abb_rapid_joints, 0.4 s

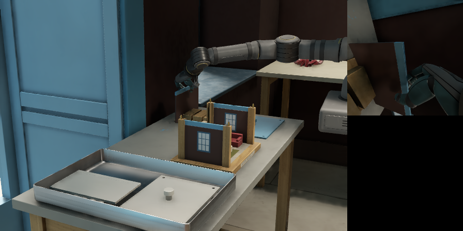R joints 8 89 78 40 -132 74 32, 703 7 119, -5 -64 -77, 100 -7 0, 18, tips 13 24 104, 18 55 105, 3 55 106. Torso joints 561. Base. Camera 38 1675 538, 38 -88 -28, -92 -40 0
MoveAbsJ [8.5,88.7,78.2,40.0,-132.5,74.4,31.7], vmax, fine, tool0;
g_MoveTo 18.2;
Set_thumb [12.6,23.9,104.3];
Set_index [17.8,54.6,105.2];
Set_middle [3.0,54.8,105.5];
Set_torso [560.6];
Set_base [0.0,0.0,0.0];

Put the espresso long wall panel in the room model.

g_MoveTo 4.7;
Set_thumb [12.7,30.1,104.3];
Set_index [17.8,46.9,105.3];
Set_middle [3.0,45.3,105.1];
Set_base [0.0,-0.2,0.0];
